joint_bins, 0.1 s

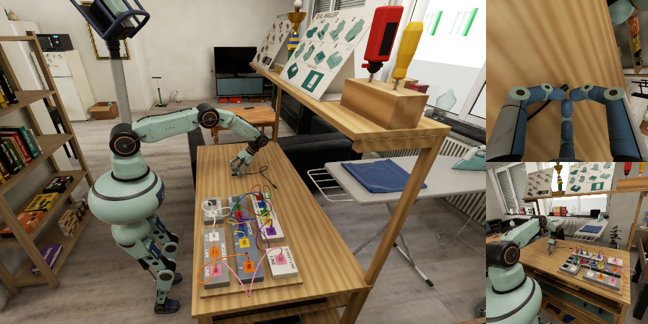R joints -15 70 52 6 90 -110, 485 167 850, -61 -4 -79, -45 84 31, 9, tips 0 -12 132, 11 6 132, -11 6 132. Torso joints 316. Base. Camera 358 -978 1580, 13 86 -50, 99 -15 0

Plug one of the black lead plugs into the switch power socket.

129 128 127 129 128 130 36 128 125 128 131 130 128 125 130 128 128 128 128 128
